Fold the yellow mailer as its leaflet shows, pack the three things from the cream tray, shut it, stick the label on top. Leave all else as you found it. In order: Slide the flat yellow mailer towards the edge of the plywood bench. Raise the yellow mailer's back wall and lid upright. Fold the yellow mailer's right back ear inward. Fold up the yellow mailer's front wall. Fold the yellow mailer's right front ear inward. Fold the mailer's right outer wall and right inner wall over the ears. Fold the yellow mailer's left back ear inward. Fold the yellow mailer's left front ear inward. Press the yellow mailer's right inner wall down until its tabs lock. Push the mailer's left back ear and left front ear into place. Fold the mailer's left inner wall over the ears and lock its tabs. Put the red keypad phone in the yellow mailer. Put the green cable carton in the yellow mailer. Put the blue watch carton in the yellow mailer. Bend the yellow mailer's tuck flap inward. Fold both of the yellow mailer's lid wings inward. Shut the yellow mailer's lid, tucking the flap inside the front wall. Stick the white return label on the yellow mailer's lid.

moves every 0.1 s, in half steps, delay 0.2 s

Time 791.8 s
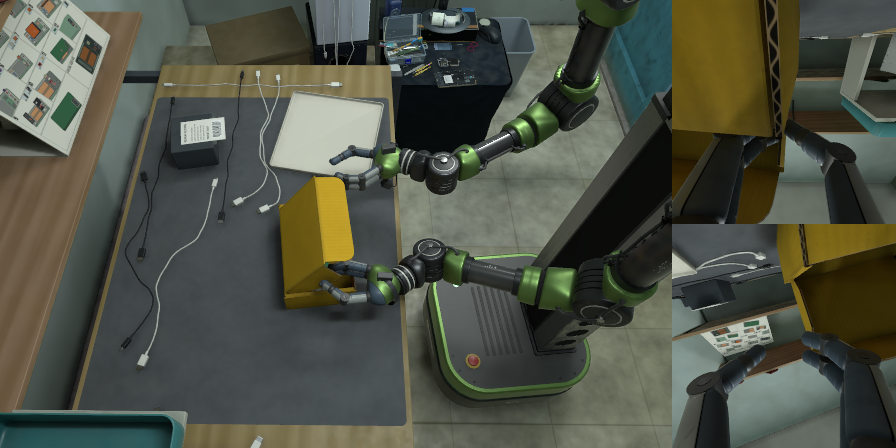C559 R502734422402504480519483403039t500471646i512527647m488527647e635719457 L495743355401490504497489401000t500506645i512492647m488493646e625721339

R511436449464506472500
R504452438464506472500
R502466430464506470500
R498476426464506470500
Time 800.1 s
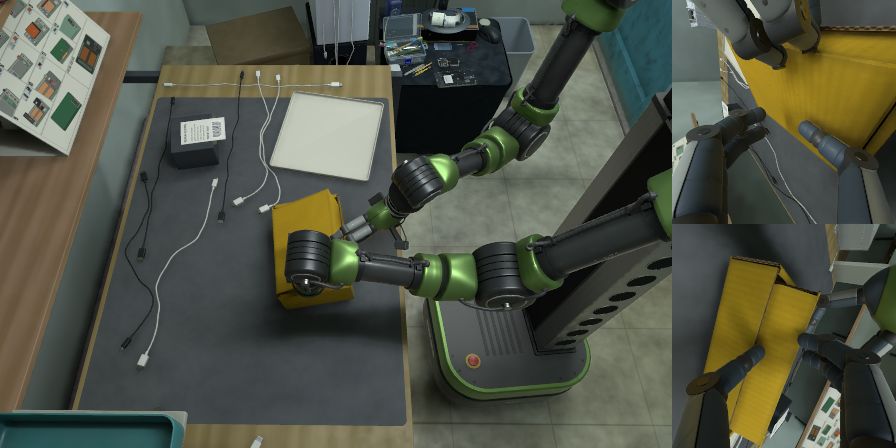C559 R504740375424559472458423453036t500471645i512522643m488527646e602718435 L481738370483567572515574434035t500525645i512472647m488473647e573704339

R502506502t500495501i500509504m500504501 Lt500509501
Ri500511505m500504501 Lt500510502
Ri500513505 L502506500t500511502
Rt500497501i500515505
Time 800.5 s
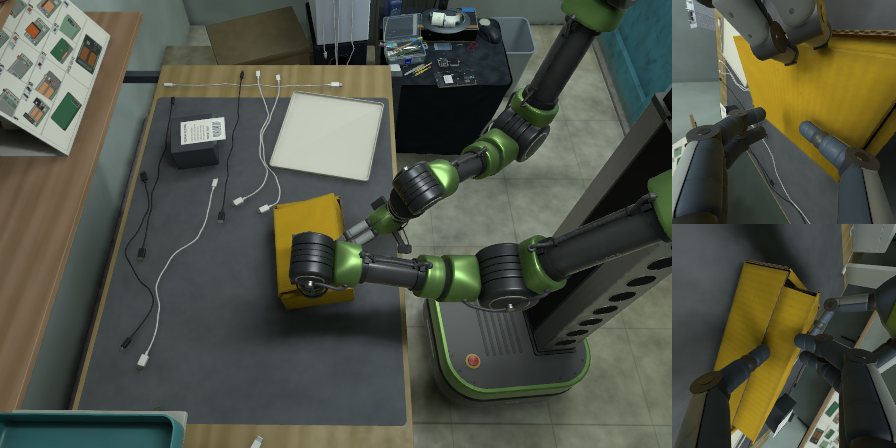C559 R506743375427563475454427450029t500475645i512519643m488525646e602718434 L483740370483567572515574435036t500526645i512472647m488473647e575705339

Rt500497501i500516505 Lt500511502
Ri500518505 Lt500512502
R497484516t500494501i500522505m500503500 L498510498500498500500
R505456546i500524505 L496516498t500513502
R500442576498504502500t500496500i500510501 L494518500t500506501
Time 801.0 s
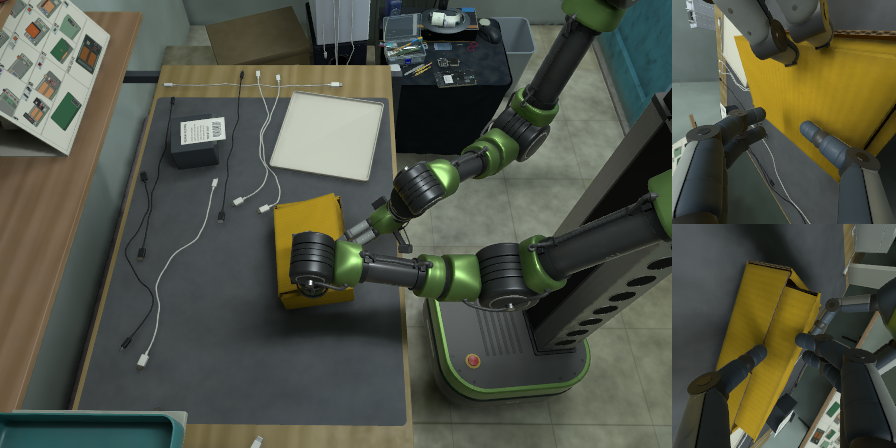C559 R506743375427564475454427449034t500472645i512521644m488528647e602718434 L483740370483567572515574434037t500526645i512472647m488473647e575705340

R488446601496506502500t500500499i500495498m500501500 L500522500t500504501
R462466610492510504500i500490498 L504522502
R442484612490512505500t500501500 L504522502t500503500
R428496608490512505500i500496499 L502520502
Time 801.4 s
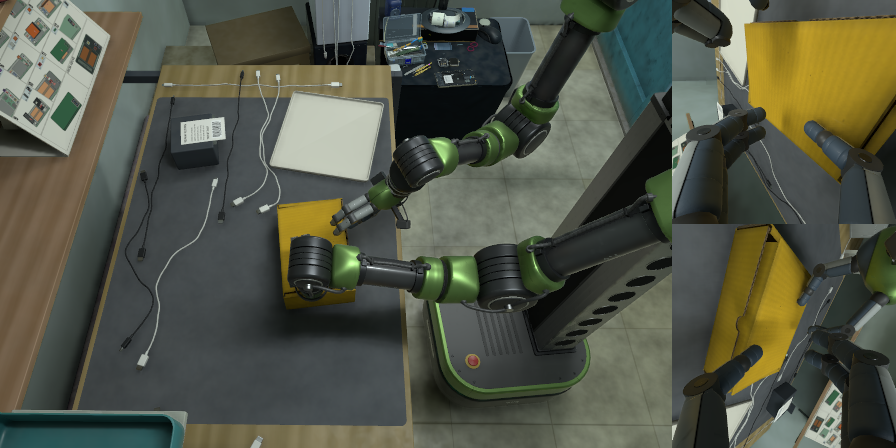C559 R504735388426563475454426452048t500468645i512536648m488530647e604719438 L482743370483567572516574435041t500531646i512472647m488473647e575705339

R424502607490512505500 L502518502
R422504605490512505500 L510496495500494504500t500504501
R424508605490514505500 L525460485499486512500
R424510605488514505500 L528436460497478518500
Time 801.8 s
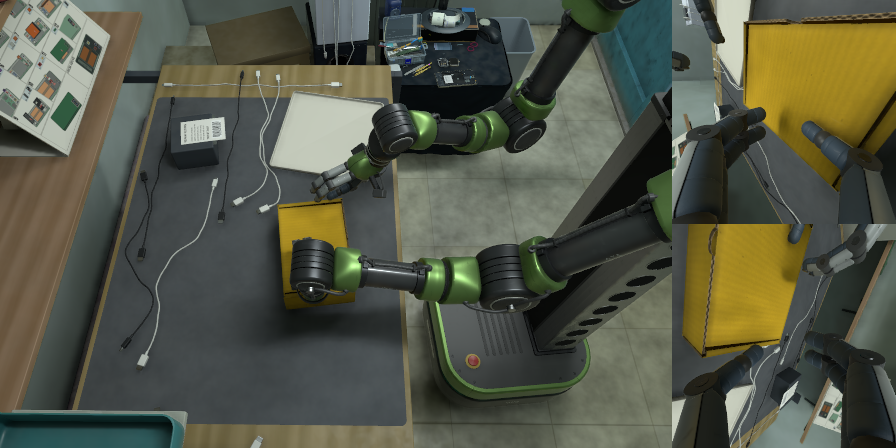C559 R492734407423559477452422459045t500468646i512531646m488530647e602719441 L483746370482567572516574434038t500528645i512472647m488473647e576705339

R424512603488512505500 L512428431495476522500t500501500
R424514603490512505500 L496446428495478518500t500497499
R420520601490512505500 L491470450t500496499
R418522599490514505500 L495490478500494506500
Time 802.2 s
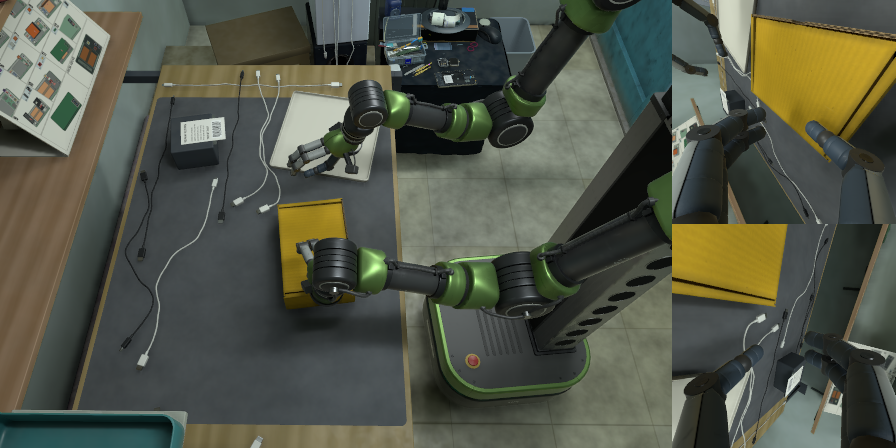C559 R479736425420556478452418468045t500468646i512530646m488530647e597718444 L485736362467566567516574435043t500533646i512472647m488473647e583710338

R418524599490514505500
R420522599490512505500
R422522601490512505500
R422522599488512505500
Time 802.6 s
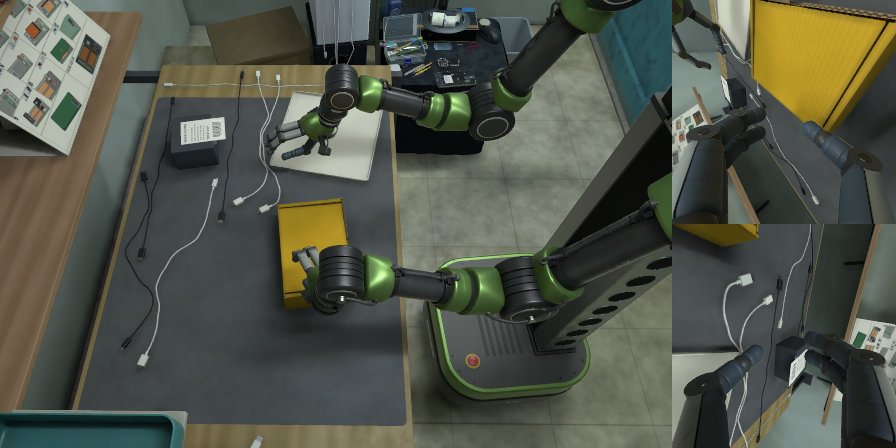C559 R464740442417553481451416477045t500468646i512530646m488530647e587716448 L484734358462565565516574435040t500529645i512472647m488473647e585711336

R422522599488514505500
R422522599490514505500
R422522599490512505500
R437518580492510504500
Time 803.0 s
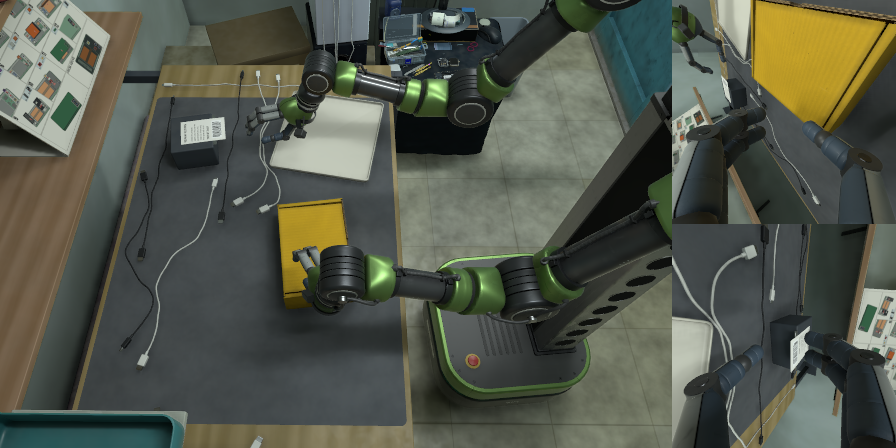C559 R450744459415549484452413486045t500468646i512530646m488530647e576711453 L484734358462565565516574435040t500529645i512472647m488473647e585711336

R463510550
hold
hold
hold
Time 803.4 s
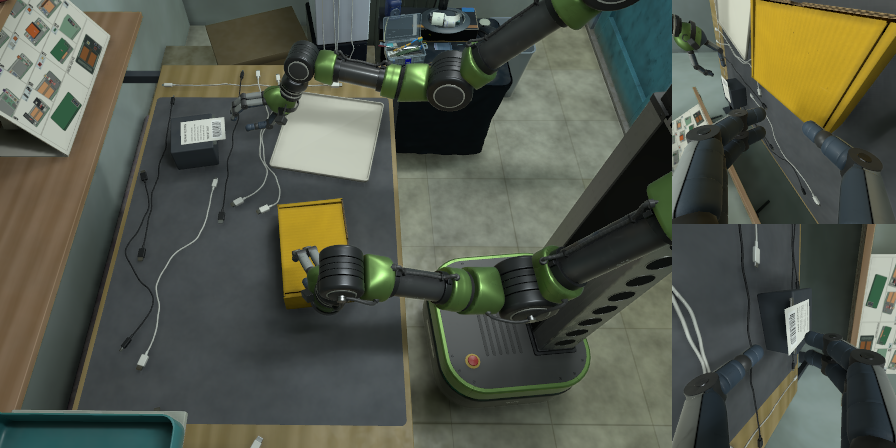C559 R440747471413547486454412493045t500468646i512530646m488530647e565704459 L484734358462565565516574435040t500529645i512472647m488473647e585711336

hold
hold
hold
hold
L500498498
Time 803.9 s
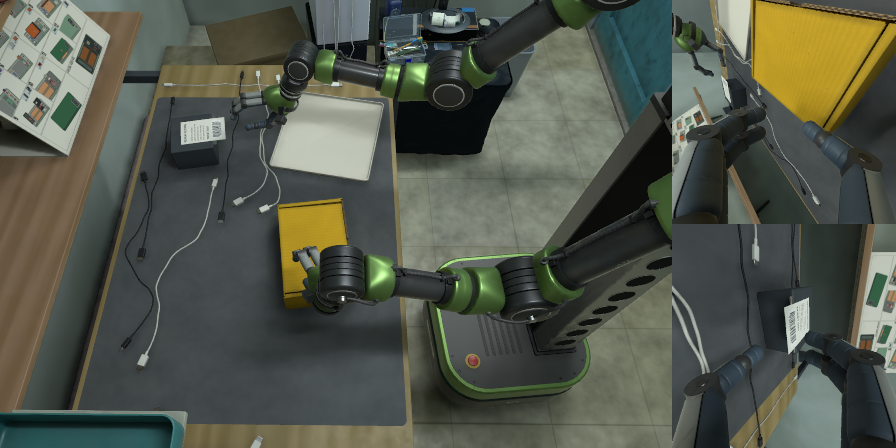C559 R440747471413547486454412493045t500468646i512530646m488530647e565703460 L484734358462565565516574435040t500529645i512472647m488473647e585711336

hold
hold
L502500500
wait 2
R490506497t500505500i500495500m500495500
R478514493
R467518492t500505500m500495500
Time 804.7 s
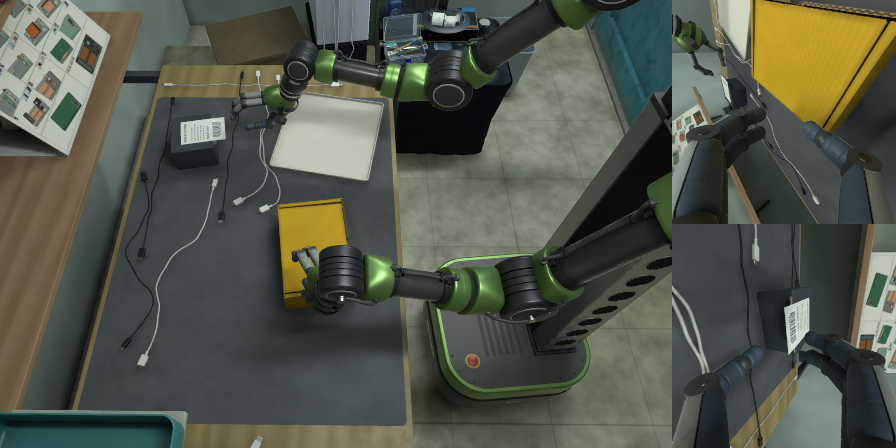C559 R440747471413547486454412493045t500468646i512530646m488530647e565703460 L484734358462565565516574435040t500529645i512472647m488473647e585711336

R467520490t500505500i500495500m500495500
R465516492t500505500i500496500m500495500
R463512492t500505500i500496500m500495500
R466506494t500505500i500496500m500495500
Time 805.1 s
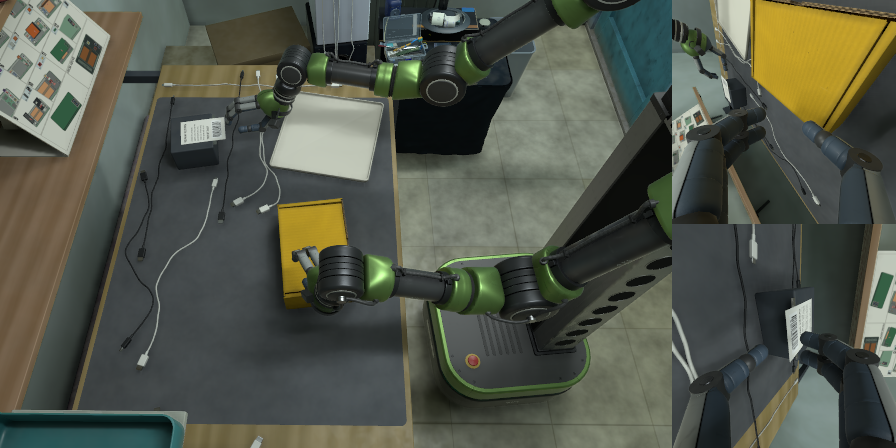C559 R435750470413547486454412493034t500474646i512525646m488525647e560699460 L484734358462565565516574435040t500529645i512472647m488473647e585711336

R470502494t500505500i500496500m500495500
R478500495t500505500i500496500m500495500
R486498495t500505500i500496500m500495500
Rt500505500i500496500m500495500
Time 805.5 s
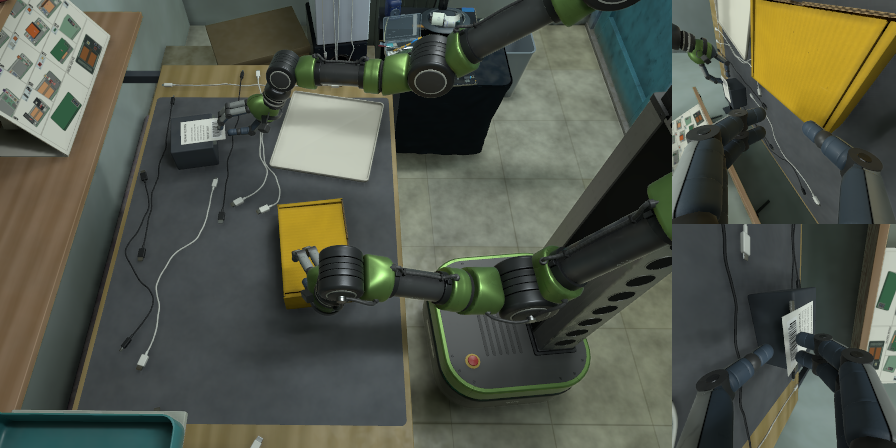C559 R428752469413547486454412493022t500480646i512521646m488519647e553693460 L484734358462565565516574435040t500529645i512472647m488473647e585711336

R500498498t500505500i500496500m500495500
Rt500505500i500496500m500495500
Rt500505500i500496500m500495500
Rt500505500i500496500m500495500
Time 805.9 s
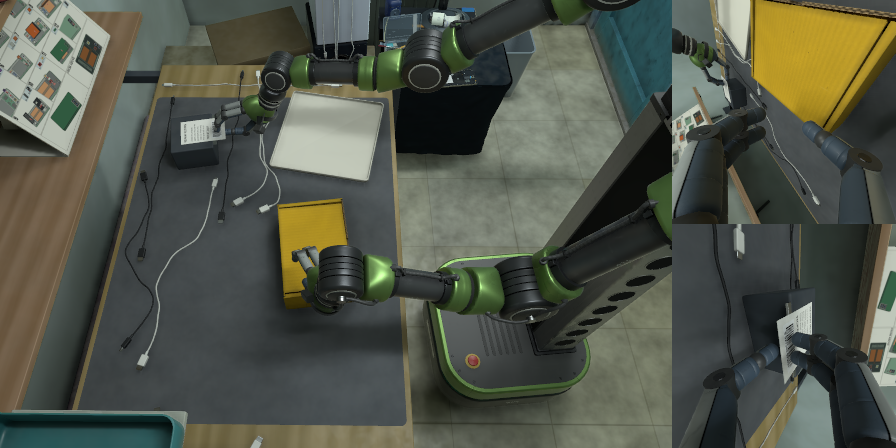C559 R426753469413547486454412493011t500486646i512516646m488513647e550690460 L484734358462565565516574435040t500529645i512472647m488473647e585711336

Rt500505500i500495500m500500499
Rt500504500i500495500m500500499
Ri500495500
Rt500503498i500498499m500496499
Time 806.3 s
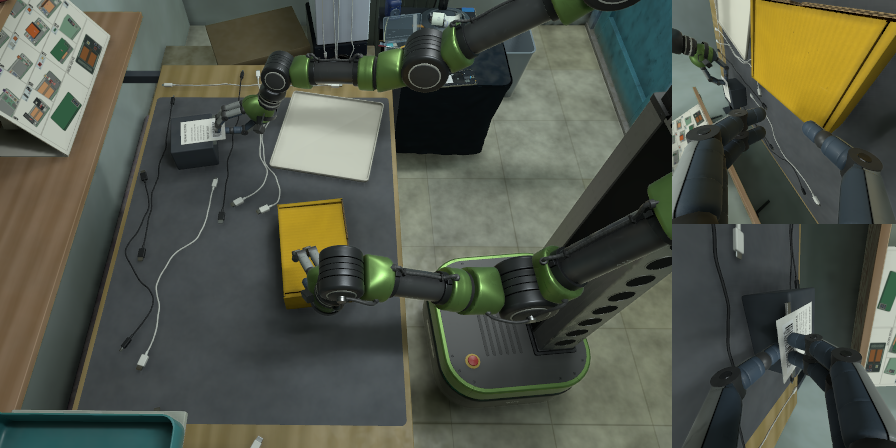C559 R426752469413547486454412492002t500492646i512512646m488511647e550690460 L484734358462565565516574435040t500529645i512472647m488473647e585711336

R504492500t500507496i500495497m500492497
R514458501500502500500t500512493i500491495m500489496
R526420502t500512494i500490496
R542394502500502498500
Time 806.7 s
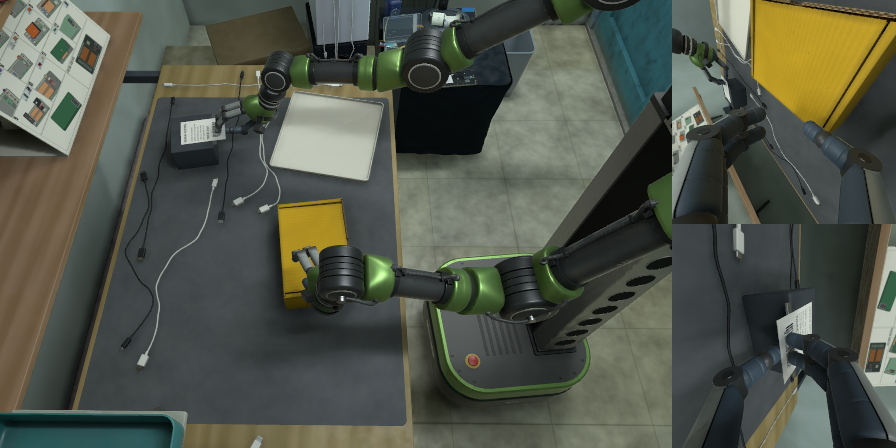C559 R426752469413547486454412493000t500494645i512510647m488510646e550690460 L484734358462565565516574435040t500529645i512472647m488473647e585711336

R548382497t500509496
R561400476i500491496
R572424456
R582456433
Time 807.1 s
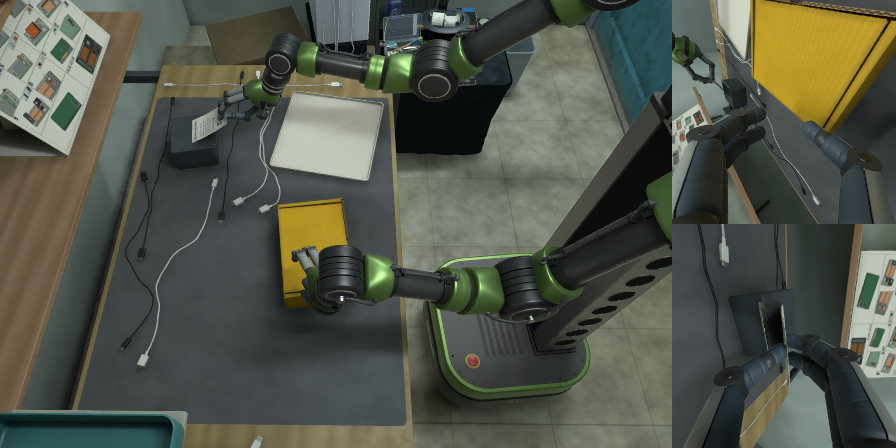C559 R431737469413547487453412493000t500496644i512509646m488509646e557697459 L484734358462565565516574435040t500529645i512472647m488473647e585711336

R588478423500502500500
R593492416
R593496414
R593498412
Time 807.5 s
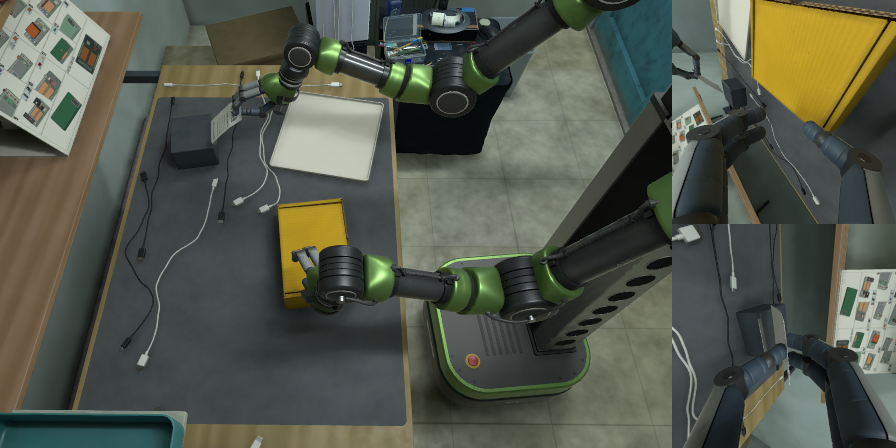C559 R444728460413548488453412493000t500496644i512509646m488509646e568706455 L484734358462565565516574435040t500529645i512472647m488473647e585711336

R591500415
R591502415
R591502415498502502500
R591502415
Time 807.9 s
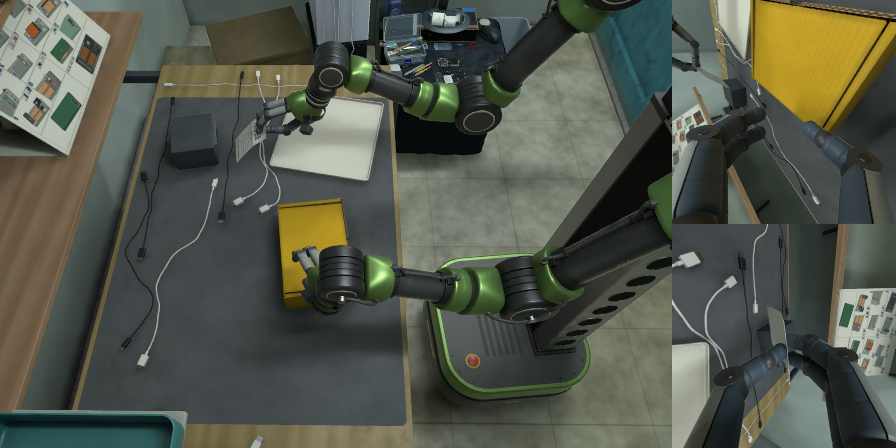C559 R459728445413548488453412494000t500496644i512509646m488509646e582713449 L484734358462565565516574435040t500529645i512472647m488473647e585711336

R591500415
R587500413500500500500
R581502407
R568506400t500508496m500490496 L502498500
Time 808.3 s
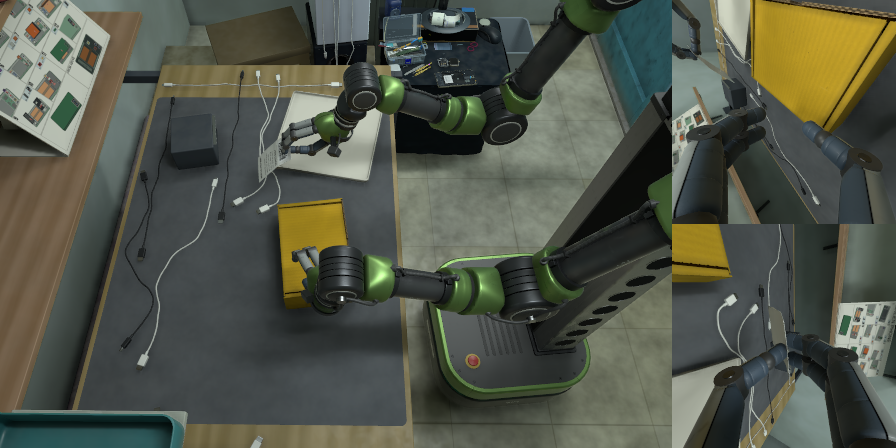C559 R475728431412547489453412495000t500496644i512509646m488509646e595718445 L484734358462565566516574435040t500529645i512472647m488473647e585711336

R554508391500500500500
R535508386500502500500
R523510380
R515510379
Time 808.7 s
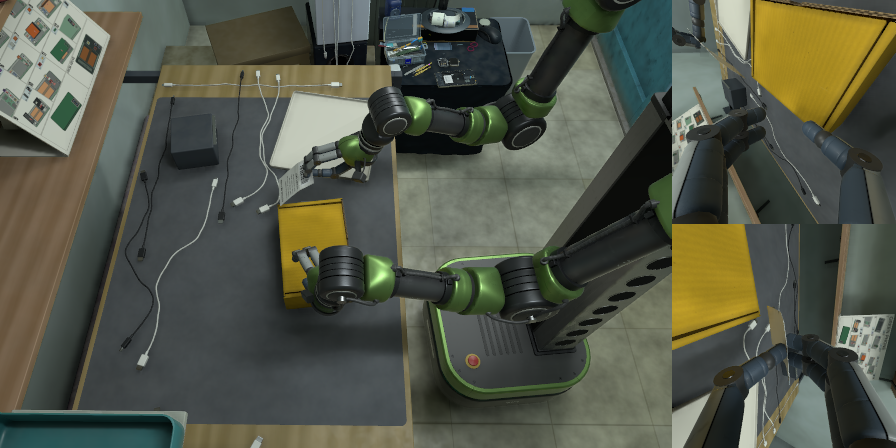C559 R487729414412547490453412494000t500496644i512509646m488508646e604720443 L484734358462565565516574435040t500529645i512472647m488473647e585711336

R513510383
R509506417
hold
R503500488
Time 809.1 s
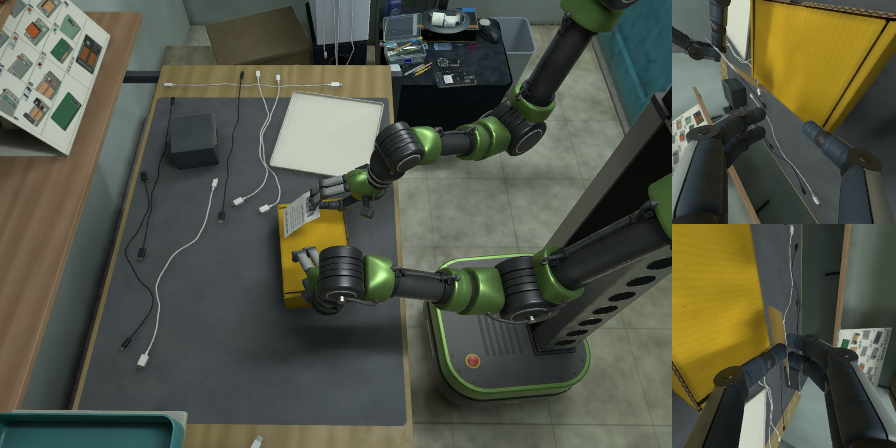C559 R490731393412547491453412495000t500496644i512509646m488508646e601719438 L484734358462565565516574435040t500529645i512472647m488473647e585711336

hold
R502498502
hold
hold
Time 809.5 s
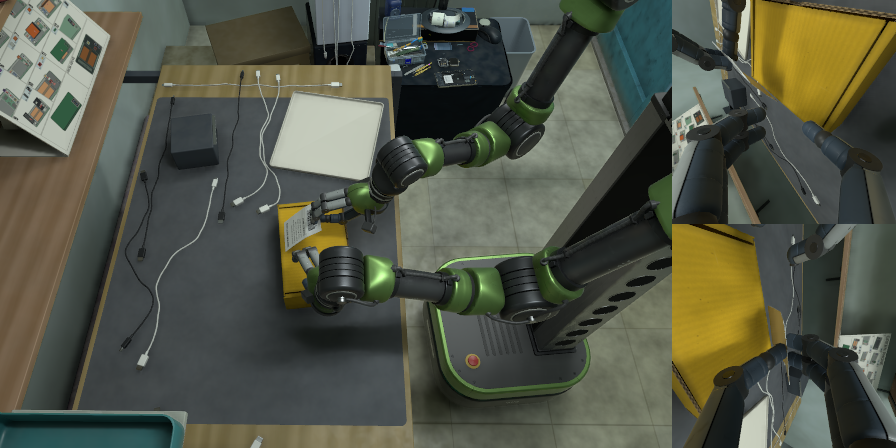C559 R490732388412547491453412495000t500496644i512509646m488508646e600718436 L484734358462565566516574435040t500529645i512472647m488473647e585711336

R508514502
R514528503 L502500508500502498500
R524542503500500496500 L501504544500506494500
R528548504500500492500 L497510584501512490500
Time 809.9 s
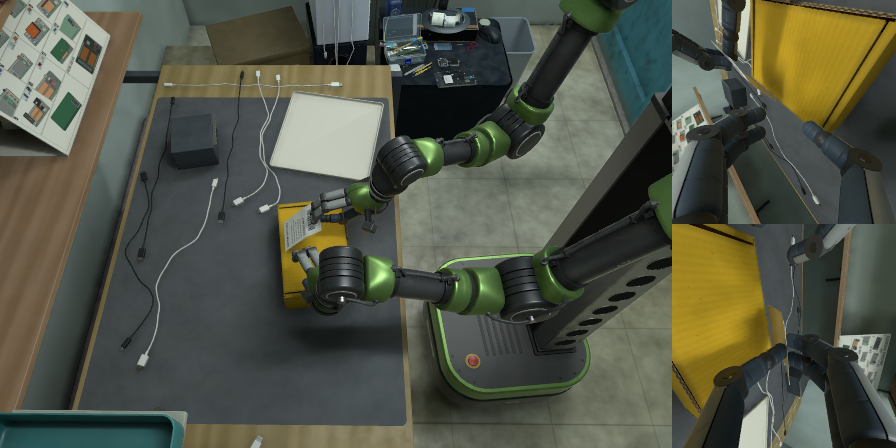C559 R491732388412547490453412495000t500496644i512509646m488508646e600718436 L484734358462565566516574435040t500529645i512472647m488473647e585711336

R530552504501500490500t500507497i500491496 L497516614503514486500
R530556504501500488500 L495518626503516486500
R526552504501500488500 L495518628503516484500
R520544503501500490500 L497516622503516486500
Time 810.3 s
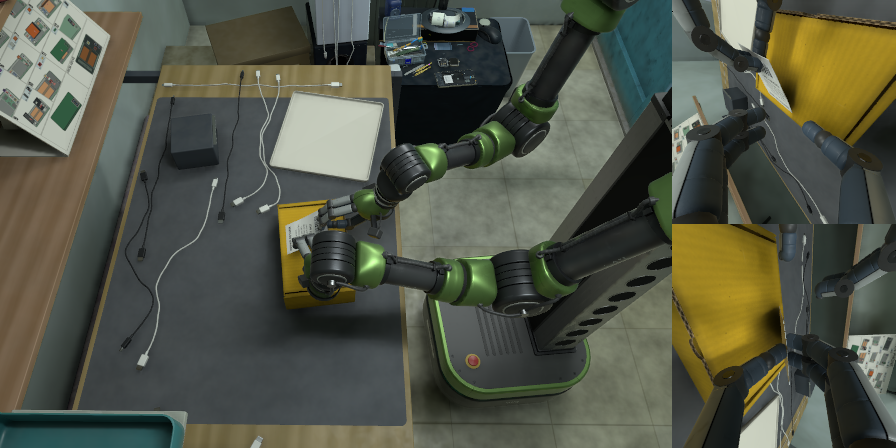C559 R495740388414550490450414495000t500496644i512509646m488508646e604719438 L483736369469566568516574435040t500529645i512472647m488473647e581709340

R512528501502500492500 L499510586503512490500
R508514502
R504504500500500498500 L503500514
R504500500
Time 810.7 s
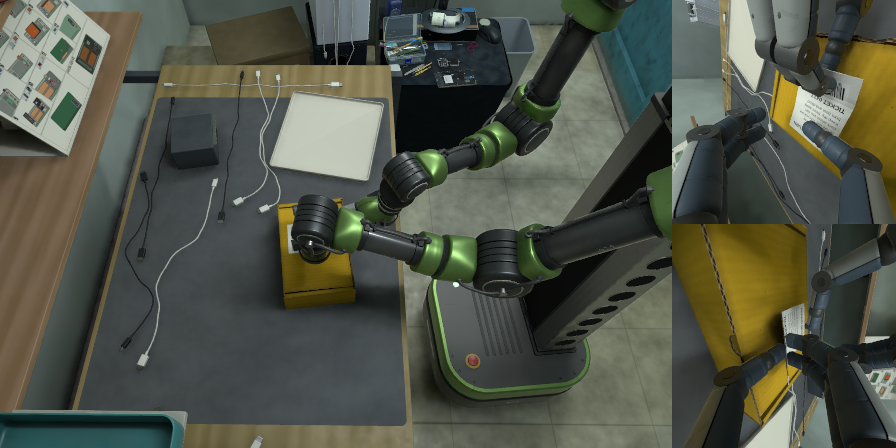C559 R498748389417555491445417494000t500496644i512509646m488508646e605719439 L483739389481567571517574435040t500529645i512472647m488473647e574704347

hold
hold
L510520499
L516542501
